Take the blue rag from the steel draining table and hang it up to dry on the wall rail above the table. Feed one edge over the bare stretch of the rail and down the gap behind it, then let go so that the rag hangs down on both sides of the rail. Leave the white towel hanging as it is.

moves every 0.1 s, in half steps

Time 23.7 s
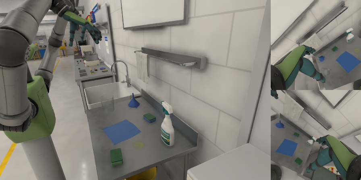C523 R436516437500600500593500537096t515488623i521606624m504606625r487607622l472604602e411512353 L425517507500600500407500463096t515512623i521394624m504394625r487393622l472396602e348516545

hold
R506518507t500506501i500494501m500494500r500494500l500496502
R513544519500498500500t500511501i500489501m500488500r500488500l500491504
R523570531500496500500t500511501i500488501m500488500r500488500
R529586538500496500500t500512500i500488500m500488500r500488500e530520501
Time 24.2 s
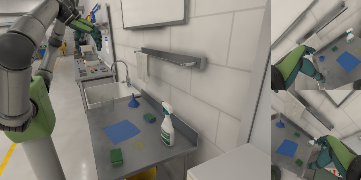C523 R439527442500600500592500539079t515499624i521593626m504594625r488594622l472596606e415515353 L425517507500600500407500463096t515512623i521394624m504394625r487393622l472396602e348516545

R532592541500496500500t500512500i500489500m500488500r500488500l501495503e531520505
R532594541500494500500t500512500i500489500m500488500r500488500l501490503e535522510
R532596541t500512500i500489500m500488500r500488500l500488503e538524513
R532594541502496501500t500505500i500498500m500499500r500495500l500490501e536524517
R531594543500494500500t501514498i500494499m500497499r500496500l500493500e535524521
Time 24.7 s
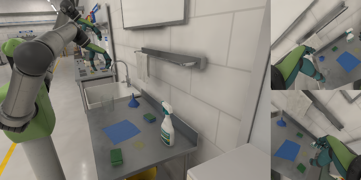C523 R448553454500600500590500543050t515515624i521580626m504581625r488579622l472582609e424521356 L425517507500600500407500463096t515512623i521394624m504394625r487393622l472396602e348516545

R529594542500494500500t500501500i500497500m500497500l500497500e535524525
R529596542500496500500t500503500i500496500m500497500l500498500e536526528
R532594541500496500500t501513498i500491499m500494499e537528530
R532592541500494500500t500499500i500501500m500499500e536530532
R532594541500494500500i500503500e535532534
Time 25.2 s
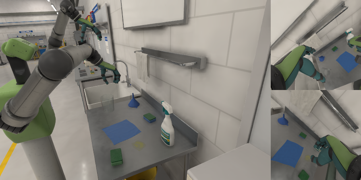C523 R456579465500600499588501548035t516524624i521573625m504575625r488577622l472579609e434528365 L425517507500600500407501463096t515512623i521394624m504394625r487393622l472396602e348516545

R532596541500494500500t499491501e535534538
R532594541e532536539
R532594541503498499500e531538543
R532592541503498499500e530540545
R532592541500496500500e529544547
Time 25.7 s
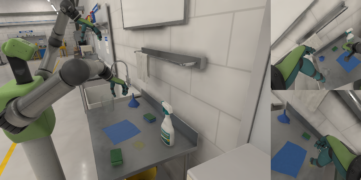C523 R464602475500600500586500550044t515518624i521577625m504576625r488577622l472579609e443538377 L425517507500600500407501463096t515512623i521394624m504394625r487393622l472396602e348516545

R532594541e527548550
R532594541501498498500e525550549
R532594541501498498500e521552550
R532592541501498498500e519556549
R532594541500496500500e517560550
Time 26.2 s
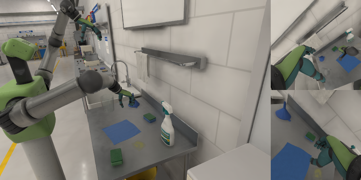C523 R473631488500600499585500553044t515518624i521577625m504576625r488577622l472579609e449552391 L425517507500600500407501463096t515512623i521394624m504394625r487393622l472396602e348516545

R529586538e512556545
R525574532501498498500e508552539
R517548521e504534524
R507522508
hold
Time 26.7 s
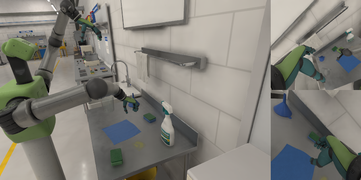C523 R478644494500600500584500554044t515518624i521577625m504576625r488577622l472579609e451563400 L425517507500600500407500463096t515512623i521394624m504394625r487393622l472396602e348516545

R500498500
hold
R501516503e505522498
R499546506e509552500
R499570506e507560508
R498580508500498500500e503554517
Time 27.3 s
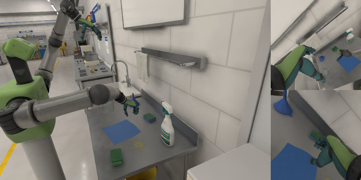C523 R477653495500600500584500554044t515518624i521577625m504576625r488577622l472579609e453572401 L425517507500600500407500463096t515512623i521394624m504394625r487393622l472396602e348516545

R498580508
R498574508e499566511
R497560505e501562503
R499542502
R499530502
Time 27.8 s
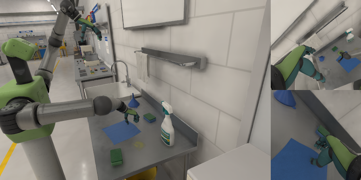C523 R477671496500600500584500555044t515518624i521577625m504576625r488577622l472579609e453586404 L425517507500600500407500463096t515512623i521394624m504394625r487393622l472396602e348516545

R500528500
R500530500
R500528500
R499520502
hold
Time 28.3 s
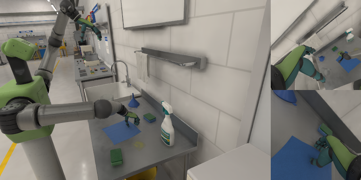C523 R477676497501600500584499555044t515517624i521576625m504576625r488577622l472579609e452590405 L425517507500600500407501463096t515512623i521394624m504394625r487393622l472396602e348516545

R498514499
hold
Rt501501501r500499500
R496512498t501506500i500496500m500496500r500495500l500495500
R496510498
R498508499m500495500r500495500l500496500
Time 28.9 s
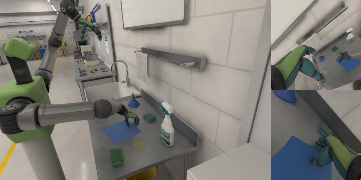C523 R477676497500600500584500555038t515520624i521574625m504572625r488573622l472575609e452590405 L425517507500600500407500463096t515512623i521394624m504394625r487393622l472396602e348516545

Rt500505500i500496500m500496500r500495500l500495500
Rt500504500i500496500m500496500r500495500l500495500
Rt500504500m500496500r500495500l500495500
Rt500504500i500496500m500496500r500495500l500495500
Rt500505500i500496500m500496500r500495500l500495500
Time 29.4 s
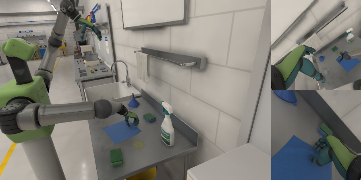C523 R477676497500600500584500555030t515523624i521570625m504566625r488565622l472567609e452590405 L425517507500600500407500463096t515512623i521394624m504394625r487393622l472396602e348516545

Ri500496500m500496500r500495500l500495500
Rt501505500i500496500m500496500r500495500l500494500
Rt501506500i500496500m500496500r500495500l500494500
Ri500495500m500495500r500494500l500494500
Rt500506500i500495500m500495500r500494500l500494500
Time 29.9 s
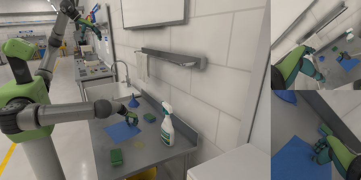C523 R477676497500600500584500555020t515527625i521564625m504559625r488556622l472558609e452590405 L425517507500600500407501463096t515512623i521394624m504394625r487393622l472396602e348516545

Rt500507500i500495500m500495500r500494500l500494500
Rt500507499i500495500m500495500r500494500l501494500
Rt501508499i500495500m500495500r500494500l501494500
Rt501508499i500495500m500495500r500495500
Ri500495500m500495500
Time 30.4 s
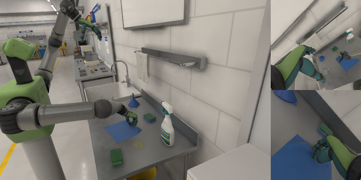C523 R477676497500600500584500555003t515536624i521558626m504552625r487548622l473550610e452590405 L425517507500600500407500463096t515512623i521394624m504394625r487393622l472396602e348516545

Rt500505500i500494500m500495500
Rt500504500i500494500m500495500
Rt500505500i500492499
Rt500505500i500491498
Ri500495498m500498499
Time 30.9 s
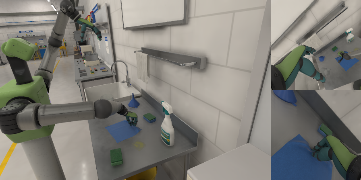C523 R477676497501600500584499555000t515539625i521553626m504549626r488547622l473549609e452590405 L425517507500600500407500463096t515512623i521394624m504394625r487393622l472396602e348516545

Rt501514495i499490496m500495497
Rt502525489i498484493m501492495
Rt503531484i498480491m501490494
hold
hold
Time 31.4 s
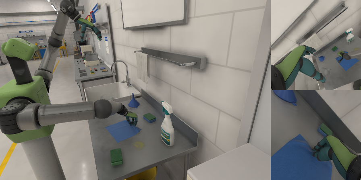C523 R477676497501600500584500555000t515541624i520553626m502547625r488547622l473549609e452590405 L425517507500600500407501463096t515512623i521394624m504394625r487393622l472396602e348516545

R497484496t504530485m503492496
R498456499e504466491
R503432499e505452489
R506424496e505448485
R511414494504502495500e503448479
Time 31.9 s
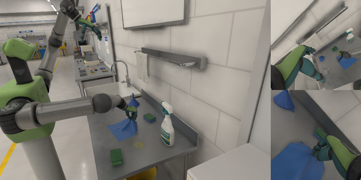C523 R478661496501600500584499555000t516541624i521553626m506548626r488547622l473549609e453582402 L425517507500600500407500463096t515512623i521394624m504394625r487393622l472396602e348516545

R516406494508506488500e503446475
R519400491509508486500e501446474
R522394490506506487500e499444473
R523394489506506487500e497444474
R523394489508506488500e495446473
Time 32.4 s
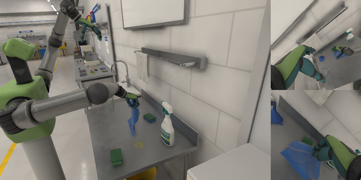C523 R484633494513599507586485549000t517541624i521553626m507548626r488547622l473549609e453567395 L425517507500600500407500463096t515512623i521394624m504394625r487393622l472396602e348516545

R522394486508506488500e493450472
R523396484506506487500e490452473
R521400483507506486500e489454473
R519404482508504482500e489458471
R516410481512504475500e488464468
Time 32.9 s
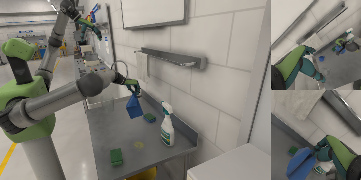C523 R490608490526596513585471544000t517541624i521553626m507548626r488547622l473549609e450554387 L425517507500600500407500463096t515512623i521394624m504394625r487393622l472396602e348516545

R516412481514504469500e489468466
R515410478515504467500e489472466
R516408475513504467500e489474466
R516408475513504467500e489476466
R516406475515504467500e489480466
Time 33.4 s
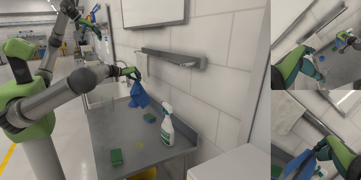C523 R496579483557579524572439533000t517541624i521553626m507548626r488547622l473549609e447546378 L425517507500600500407500463096t515512623i521394624m504394625r487393622l472396602e348516545

R517404473515504467500e488482468
R517406473514504469500e489484471
R519406474513504467500e490486473
R519406474513504467500e490490475
R519404474515504467500e491492476
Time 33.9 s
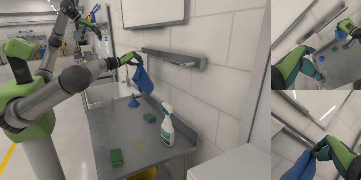C523 R502552476578555531550416521000t517541624i521553626m507548626r488547622l473549609e444542370 L425517507500600500407500463096t515512623i521394624m504394625r487393622l472396602e348516545

R519408474515504467500e493494481
R515422478511504472500e493494486
R512442484509502480500e495496491
R509468491505500489500m498490495e498500495
R504490497502500496500
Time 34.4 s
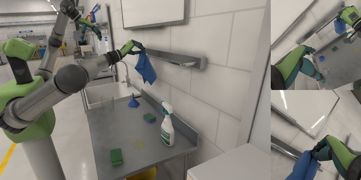C523 R505536472587537533534407513000t517541624i521553626m505547626r488547622l473549609e443540366 L425517507500600500407500463096t515512623i521394624m504394625r487393622l472396602e348516545

hold
hold
hold
hold
hold
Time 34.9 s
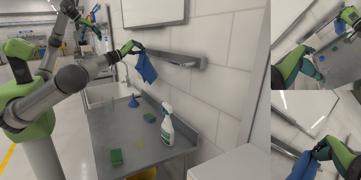C523 R505536472587536533534407513000t516541624i521553626m503545625r488547622l473549609e443541366 L425517507500600500407500463096t515512623i521394624m504394625r487393622l472396602e348516545

hold
hold
hold
hold
hold
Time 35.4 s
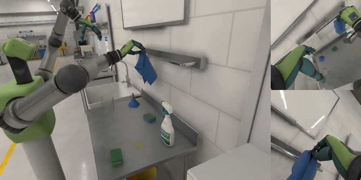C523 R505536472587536533534407513000t516541624i521553626m503545625r488547622l473549609e443541366 L425517507500600500407500463096t515512623i521394624m504394625r487393622l472396602e348516545

hold
hold
hold
hold
hold
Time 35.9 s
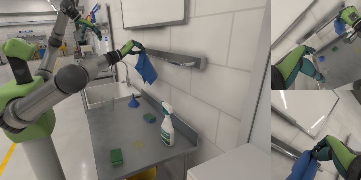C523 R505536472587536533534407513000t516541624i521553626m503545625r488547622l473549609e443541366 L425517507500600500407500463096t515512623i521394624m504394625r487393622l472396602e348516545

hold
hold
hold
hold
hold
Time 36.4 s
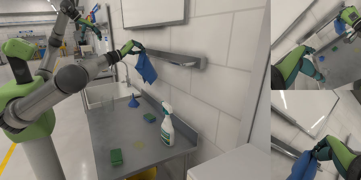C523 R505536472587536533534407513000t516541624i521553626m503545625r488547622l473549609e443541366 L425517507500600500407500463096t515512623i521394624m504394625r487393622l472396602e348516545

hold
hold
hold
hold
R504472502
R509440504
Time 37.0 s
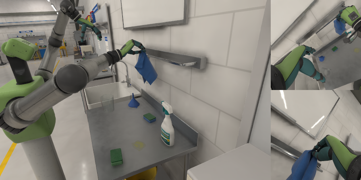C523 R506534472587536533534407513000t516541624i521553626m503545625r488547622l473549609e443540366 L425517507500600500407500463096t515512623i521394624m504394625r487393622l472396602e348516545

R514414507e482466514
R519402507e479460521
R526398510e480464528
R536402512e485470537
R545408517e488474550
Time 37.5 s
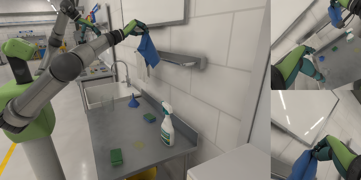C523 R512508474587537533535407513000t516541624i521553626m503545625r488547622l473549609e438531373 L425517507500600500407500463096t515512623i521394624m504394625r487393622l472396602e348516545

R551416519501500498500e491480558
R558432523e495490568
R568448525e498500579
R575472528e503514588
R577494529e505526593
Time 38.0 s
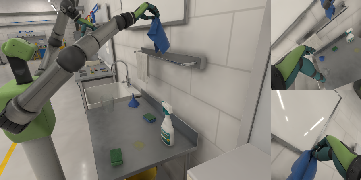C523 R529492481587537533535407513000t516541624i521553626m503545625r488547622l473549609e437529393 L425517507500600500407501463096t515512623i521394624m504394625r487393622l472396602e348516545

R571518527e508534583
R561538522e509538566
R542558515
R521570508
R508576502
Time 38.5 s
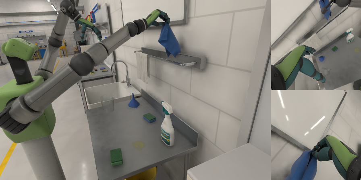C523 R542503486587537533534407513000t516541624i521553626m503545625r488547622l473549609e440538404 L425517507500600500407500463096t515512623i521394624m504394625r487393622l472396602e348516545

R503574499
R496572498e520520461
R488570497e517516459
R476562491e514514451
R465552486e511510448
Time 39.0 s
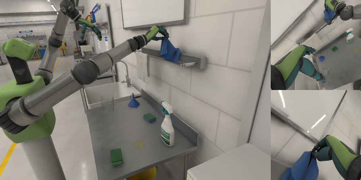C523 R539522485587536533534407513000t516541624i521553626m503545625r488547622l473549609e446543392 L425517507500600500407500463096t515512623i521394624m504394625r487393622l472396602e348516545

R451536482e506502445
R445528481e500498447
R446528479e499498451
R449536481e501502456
R455542483e502508463
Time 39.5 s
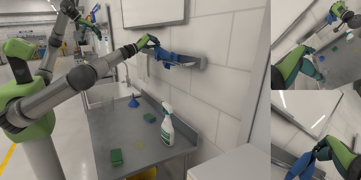C523 R526531479587536533534407513000t516541624i521553626m503545625r488547622l473549609e446544378 L425517507500600500407500463096t515512623i521394624m504394625r487393622l472396602e348516545

R460548486e504512469
R469556490e507518477
R477560492e508522484
R487564494e510526489
R495564497e511528494
